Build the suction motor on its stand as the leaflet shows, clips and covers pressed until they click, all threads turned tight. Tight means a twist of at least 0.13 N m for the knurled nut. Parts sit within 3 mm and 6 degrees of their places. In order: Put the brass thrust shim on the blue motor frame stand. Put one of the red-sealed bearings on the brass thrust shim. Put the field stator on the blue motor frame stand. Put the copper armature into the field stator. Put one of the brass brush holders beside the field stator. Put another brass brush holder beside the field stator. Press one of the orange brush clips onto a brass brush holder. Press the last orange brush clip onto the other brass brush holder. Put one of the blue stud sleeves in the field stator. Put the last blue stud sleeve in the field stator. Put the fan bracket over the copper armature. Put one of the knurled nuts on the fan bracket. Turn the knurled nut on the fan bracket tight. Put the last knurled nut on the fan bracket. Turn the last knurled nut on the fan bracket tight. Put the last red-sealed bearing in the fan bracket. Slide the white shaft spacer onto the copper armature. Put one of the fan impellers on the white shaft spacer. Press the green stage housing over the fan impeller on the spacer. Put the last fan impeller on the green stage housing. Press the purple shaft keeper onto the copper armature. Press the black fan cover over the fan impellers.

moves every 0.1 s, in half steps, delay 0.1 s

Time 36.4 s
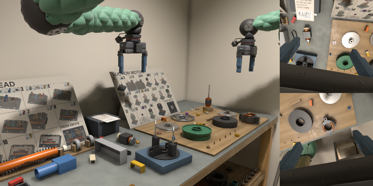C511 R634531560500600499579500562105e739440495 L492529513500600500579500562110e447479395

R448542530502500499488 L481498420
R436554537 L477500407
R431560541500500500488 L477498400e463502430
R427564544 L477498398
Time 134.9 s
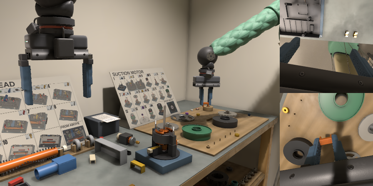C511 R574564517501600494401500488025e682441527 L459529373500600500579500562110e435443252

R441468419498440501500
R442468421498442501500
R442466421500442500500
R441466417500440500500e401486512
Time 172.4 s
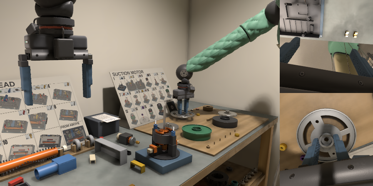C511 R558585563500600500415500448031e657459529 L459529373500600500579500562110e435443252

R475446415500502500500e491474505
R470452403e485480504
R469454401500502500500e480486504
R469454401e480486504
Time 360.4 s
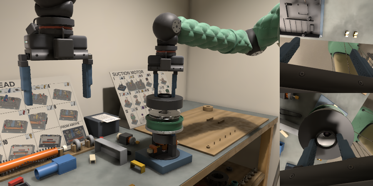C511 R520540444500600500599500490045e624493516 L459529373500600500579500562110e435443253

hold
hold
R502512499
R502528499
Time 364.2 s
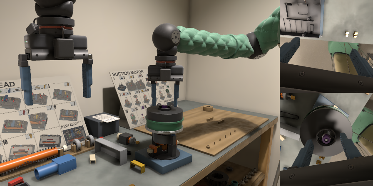C511 R521547444501600500599499489059e625497514 L459529373500600500579500562110e435443253

R536430508e518466520
R560432514500500500507e540466524
R576440519
R585448521500500500503
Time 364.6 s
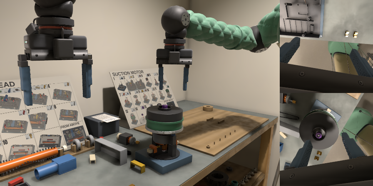C511 R529533447500600500599500489066e630490518 L459529373500600500579500562110e435443253

R580458518
R567466516
R551474510
R535482506
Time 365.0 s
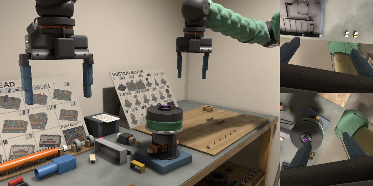C511 R544525450499600500599501489069e646484522 L459529373500600500579500562110e435443252

R520490505
hold
hold
hold
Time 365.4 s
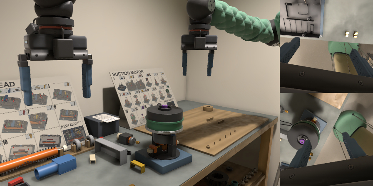C511 R547524451500600500599500489069e650483523 L459529372500600500579500562110e435443252

hold
hold
hold
hold
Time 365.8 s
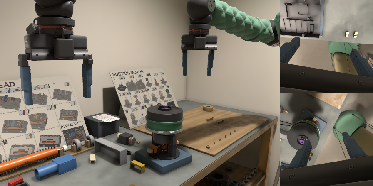C511 R548524451500600500599500489069e650483523 L459529373500600500579500562110e435443252

hold
hold
hold
hold
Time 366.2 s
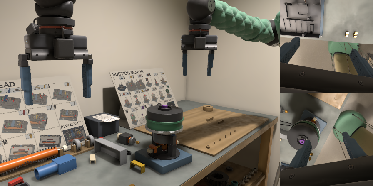C511 R547524451500600500599500489069e650483523 L459529373500600500579500562110e435443252

done
